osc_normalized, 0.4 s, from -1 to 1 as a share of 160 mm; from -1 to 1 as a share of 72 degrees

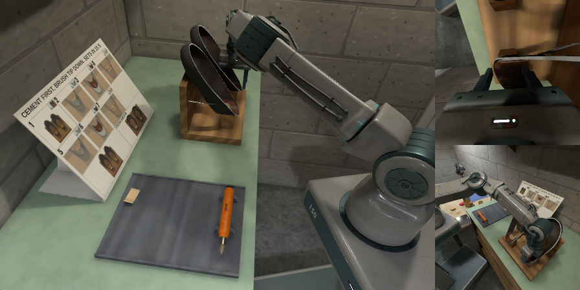R 236 -635 95, 0 1 -100, 95 -31 -1, 66. Camera 501 311 665, -17 -73 -66, -98 19 4

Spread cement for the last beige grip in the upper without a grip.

[-0.115, 0.251, 0.347, 0.015, -0.001, 0.000, -0.20]
